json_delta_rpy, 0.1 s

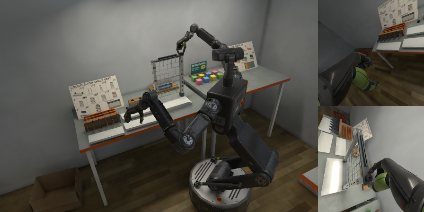R 551 -300 1192, 0 0 -100, 90 43 0, 7, tips 10 32 125, 21 64 125, 6 45 71, -10 42 62, -22 41 55. L 379 503 1050, 9 2 -100, -96 -27 -9, 56, tips 15 -11 124, 21 -82 125, 4 -83 125, -13 -82 122, -27 -85 109. Base. Camera -404 1220 1798, 54 -65 -53, -80 -60 -7

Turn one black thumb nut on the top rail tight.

{"right": {"grip": 0.00, "thumb": {"thumb_x": 1.5, "thumb_y": 0.0, "thumb_z": -0.1}}}
